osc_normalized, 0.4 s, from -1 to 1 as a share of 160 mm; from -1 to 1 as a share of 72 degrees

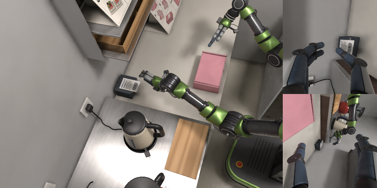R 575 -234 241, 18 95 -27, -28 32 91, 126, tips 0 -76 146, 12 74 147, -12 74 147. L 833 109 210, 94 -15 -30, -31 -5 -95, 30, tips 0 24 146, 12 -23 147, -12 -23 147. Base. Camera 342 642 1386, 34 -33 -88, -86 -48 -16

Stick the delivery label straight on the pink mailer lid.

[-0.012, 0.003, 0.007, 0.000, -0.003, 0.000, -1.00, 0.000, 0.000, 0.000, 0.000, 0.000, 0.000, 0.000, 0.000, 0.000, -0.013, 0.003, 0.009, 0.000, 0.000, 0.000, 0.53, 0.000, 0.000, 0.000, 0.000, 0.000, 0.000, 0.000, 0.000, 0.000, -0.017, -0.001, 0.000]
